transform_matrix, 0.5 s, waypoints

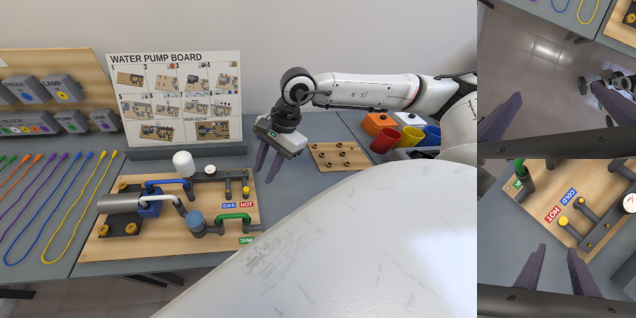R 342 -275 95, -1 19 -98, 100 6 0, 40. L 330 430 270, 0 0 -100, 0 -100 0, 128. Base. Head -34 49. Camera 135 -44 510, 54 -37 -76, -56 -83 0
right matrix: -0.057 0.998 -0.007 0.342 0.979 0.057 0.195 -0.275 0.195 0.004 -0.981 0.095; gripper: 0.040
left matrix: 1.000 0.000 0.000 0.330 0.000 -1.000 -0.001 0.430 0.000 0.001 -1.000 0.270; gripper: 0.128
base: 0.000 0.000 0.000
head: -0.595 0.856

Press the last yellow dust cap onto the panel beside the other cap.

right matrix: 0.529 0.848 -0.024 0.294 0.847 -0.530 -0.042 -0.419 -0.048 0.002 -0.999 0.094
left matrix: 1.000 0.000 0.001 0.330 0.000 -1.000 -0.001 0.430 0.001 0.001 -1.000 0.270
